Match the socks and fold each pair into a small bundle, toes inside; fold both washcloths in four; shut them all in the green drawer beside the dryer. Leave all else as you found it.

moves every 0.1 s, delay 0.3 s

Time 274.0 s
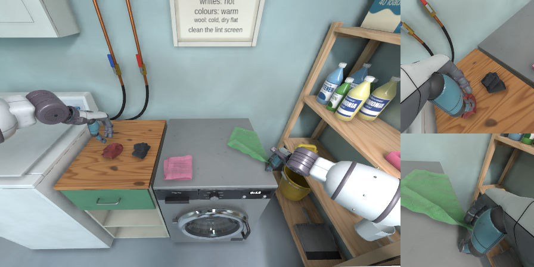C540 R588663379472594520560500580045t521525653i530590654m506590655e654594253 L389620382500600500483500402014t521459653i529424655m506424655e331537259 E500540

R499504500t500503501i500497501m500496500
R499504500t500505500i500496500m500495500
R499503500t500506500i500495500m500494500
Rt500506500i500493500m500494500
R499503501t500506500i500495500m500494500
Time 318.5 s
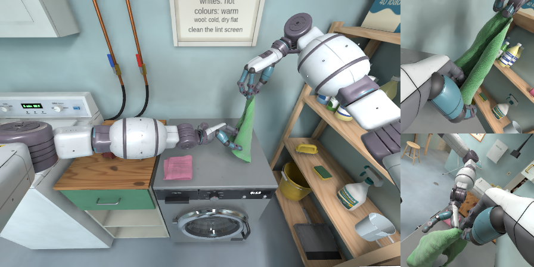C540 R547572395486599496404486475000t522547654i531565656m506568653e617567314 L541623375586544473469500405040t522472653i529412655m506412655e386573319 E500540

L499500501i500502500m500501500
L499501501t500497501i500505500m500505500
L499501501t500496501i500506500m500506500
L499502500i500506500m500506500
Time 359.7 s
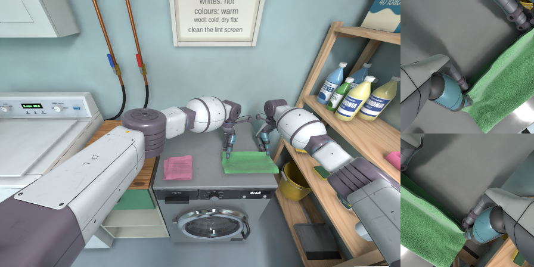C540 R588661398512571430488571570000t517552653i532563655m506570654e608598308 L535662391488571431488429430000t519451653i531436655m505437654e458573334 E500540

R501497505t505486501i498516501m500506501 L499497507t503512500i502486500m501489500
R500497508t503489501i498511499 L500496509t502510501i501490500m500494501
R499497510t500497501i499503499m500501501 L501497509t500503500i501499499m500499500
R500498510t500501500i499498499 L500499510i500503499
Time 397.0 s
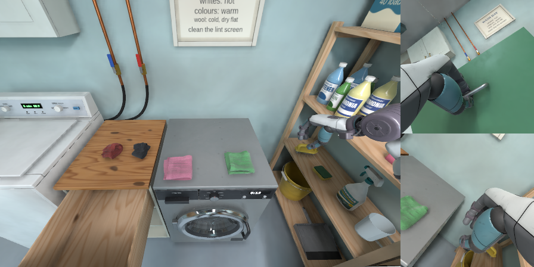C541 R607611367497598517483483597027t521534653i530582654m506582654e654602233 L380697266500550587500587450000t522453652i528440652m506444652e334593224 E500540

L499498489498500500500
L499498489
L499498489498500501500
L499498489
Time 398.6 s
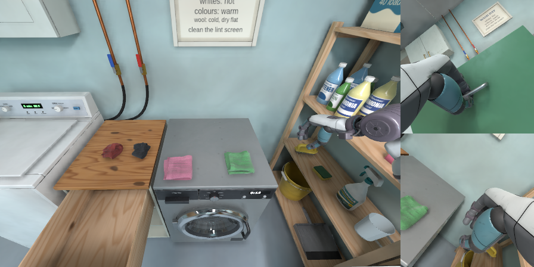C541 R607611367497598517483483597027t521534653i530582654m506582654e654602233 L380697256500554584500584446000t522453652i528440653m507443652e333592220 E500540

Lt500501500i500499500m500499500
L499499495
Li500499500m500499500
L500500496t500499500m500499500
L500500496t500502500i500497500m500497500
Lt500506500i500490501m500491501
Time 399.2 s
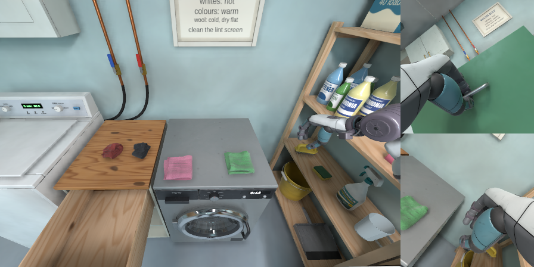C541 R607611367497598517483483597027t521534653i530582654m506582654e654602233 L380697255500554584500584446000t522456653i528438653m507441653e333592220 E500540

L500500496t500512499i501485501m500484500
Lt500513500i502482501m499478499
Li501488501m499484500
Lt500504501m499491501
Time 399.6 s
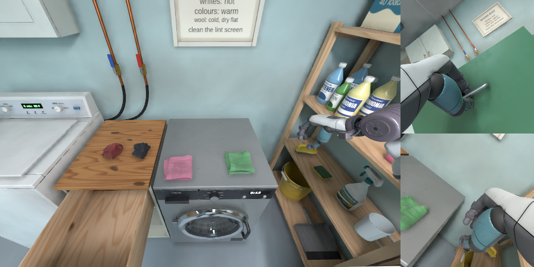C541 R607611367497598517483483597027t521534653i530582654m506582654e654602233 L380697254500554584500584446005t522459653i528431653m507435654e333592220 E500540

Lt500500501
Lt500498500i501499500m500496502
Lt500497500
L500499498t500501499i501496500m500493501
L501496493t500504500i500495500m499490501
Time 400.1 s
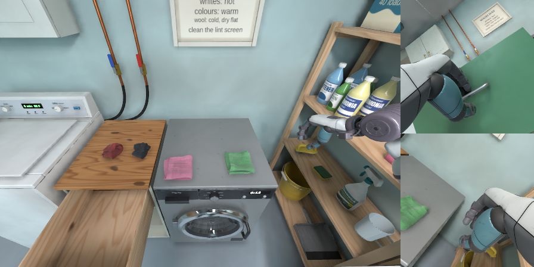C540 R607611367497598517483483597027t521534653i530582654m506582654e654602233 L380697253500554584500584446031t522470654i529417654m506418654e333592220 E500540

L501491487m499490501
L500486482m500498500
L499479484499500499500m500502499
L499472491497500499500m500504499
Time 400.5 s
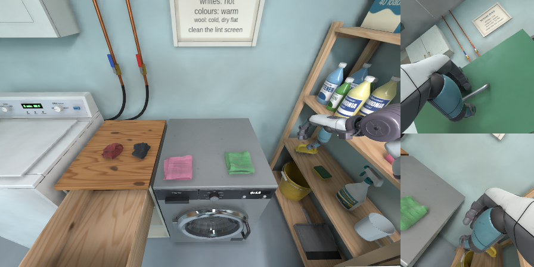C541 R607611367497598517483483597027t521534653i530582654m506582654e654602233 L380696252500554584500584446038t522470653i530413654m506410655e333592219 E500540

L498465498496500500500
L498461500495500500500m500501500
L498460501495500500500
L499462501495501500500
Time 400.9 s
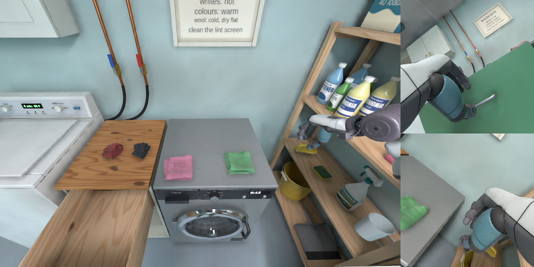C540 R607611367497598517483483597027t521534653i530582654m506582654e654602234 L380687247500557582500582443040t522472653i530412654m505411654e330585218 E500540

L500469502495501500500
L499477504495501500500
L499484510495500499500
L499487517495500499500
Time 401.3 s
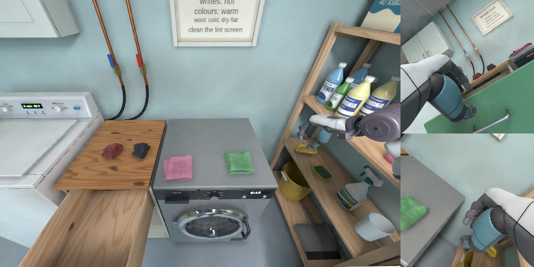C540 R607611367497598517483483597027t521534653i530582654m506582654e654602233 L379671247500563577500577437040t522472653i530412654m505411654e325566216 E500540

L499488526495500500500
L499489533495501500500
L499490539494501500500
L499491542494500500500
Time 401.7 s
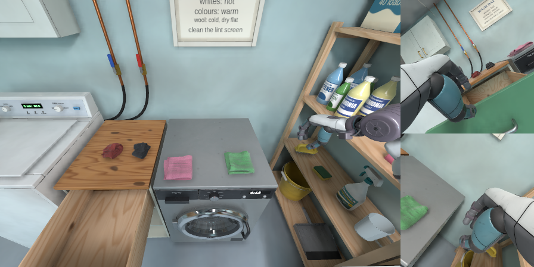C540 R607611367497598517483483597027t521534653i530582654m506582654e654602233 L379665251500569572500572431040t522472653i530412654m505411654e324553216 E500540

L499491544494500500500
L500492545494500500500e502480494
L501493543494500500500
L501493541494500500500
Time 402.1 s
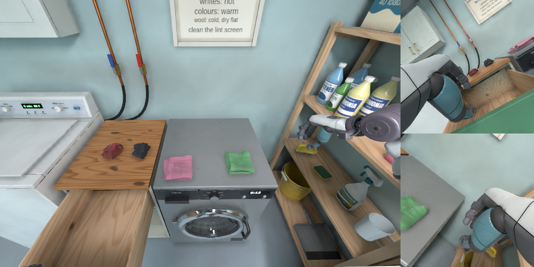C540 R607611367497598517483483597027t521534653i530582654m506582654e654602233 L378662267500575566500566425040t522472653i530412654m505412654e324542215 E500540

L502493538495500499500
L503494535495500500500
L507495533495500500500
L510495533495500500500
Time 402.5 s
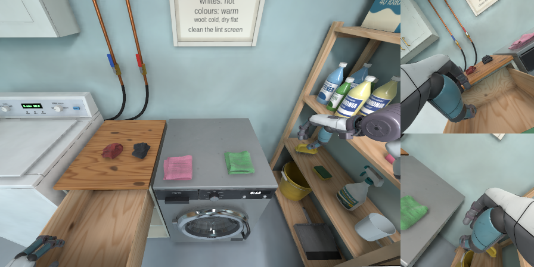C540 R607611367497598517483483597027t521534653i530582654m506582654e654602233 L379659284500580560500560420040t522472653i530412654m505412654e324534213 E500540

L513495533495500500500
L515495533495500500500
L518496533495500500500
L519496533495500500500
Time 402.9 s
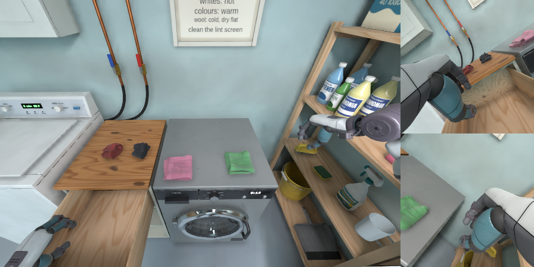C540 R607611367497598517483483597027t521534653i530582654m506582654e654602233 L382658297500584554500554416040t522472653i530412654m505412654e324533213 E500540

L521496532495500500500
L523496531495500500500
L524496530495500500500
L525497528495500500500
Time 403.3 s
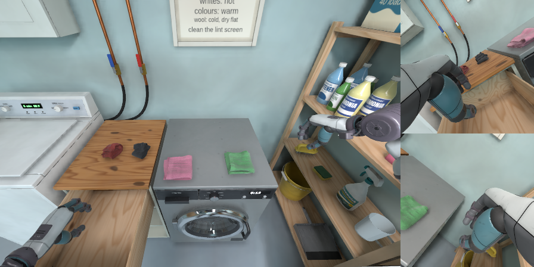C540 R607611367497598517483483597027t521534653i530582654m506582654e654602233 L389656310500588547500547412040t522472653i530412654m505412654e324537215 E500540

L525496526496500500500
L525496523496500500500
L524496521496500500500
L525496520496500500500
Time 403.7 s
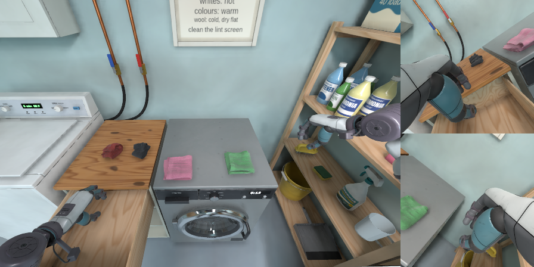C540 R607611367497598517483483597027t521534653i530582654m506582654e654602233 L399655321500591541500541409040t522472653i530412654m505412654e324546220 E500540

L527496518497500500500
L529496517497500500500
L531496516498500500500
L532495516498500500500e508527527
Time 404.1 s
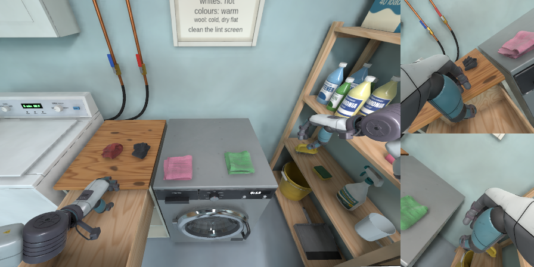C540 R607611367497598517483483597027t521534653i530582654m506582654e654602233 L409654330500594535500535406040t522472653i530412654m505412654e324556226 E500540

L533495515497500500500e509526529
L533495515497500500500e511527529
L533497514497500500500
L533497514497500500500
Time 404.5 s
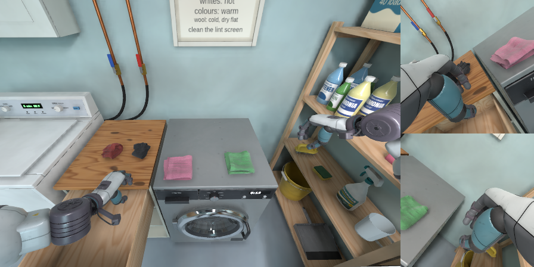C540 R607611367497598517483483597027t521534653i530582654m506582654e655602233 L421652336500595532500532405040t522472653i530412654m505412654e327568235 E500540

L534497514497500500500
L534497514497500500500
L533498515498500500500
L532499515498500500500e521522532
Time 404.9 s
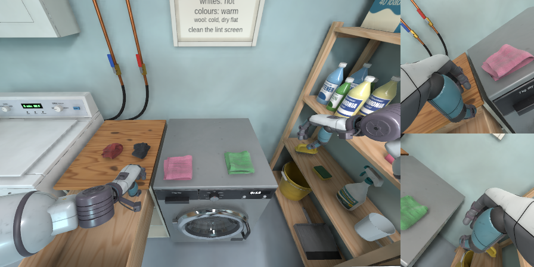C540 R607611367497598517483483597027t521534653i530582654m506582654e654602233 L434651341500596527500527404040t522472653i530412654m505412654e332579247 E500540

L532500515497500500500
L532499515497500500500
L532500516497500500500
L532500515498500500500
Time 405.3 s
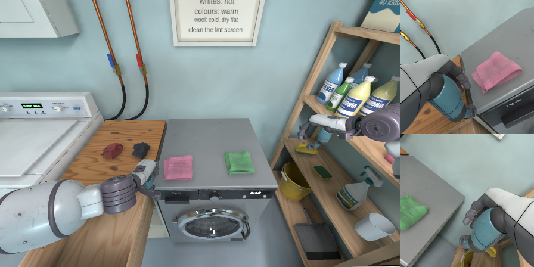C540 R607611367497599517483483597027t521534653i530582654m506582654e654602233 L448650347500597524500524403040t522472653i530412654m505412654e340590260 E500540

L531500514498500500500e525515529
L528500513498500500500
L523500512498500500500
L518501509
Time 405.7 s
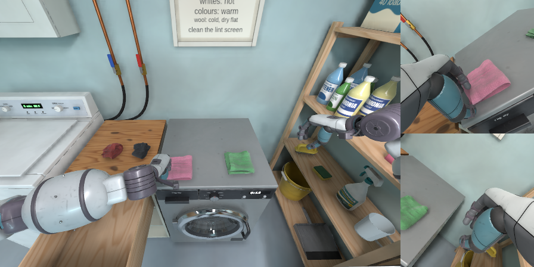C540 R607611367497599517483483597027t521534653i530582654m506582654e654602233 L461650353500598520500520402040t522472653i530412654m505412654e350598272 E500540

L511500505499500500500
L505500502
hold
hold
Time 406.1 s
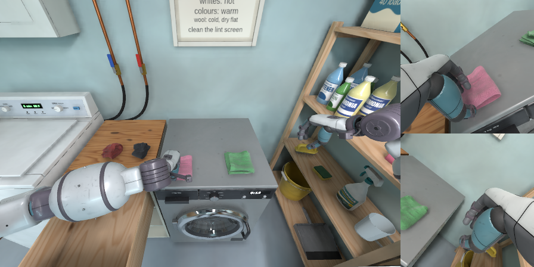C541 R607611367497598517483483597027t521534653i530582654m506582654e654602233 L469651357500598518500518402040t522472653i530412654m505412654e359603281 E500540

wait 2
E502502
E517518
E541544
E564568
E569573
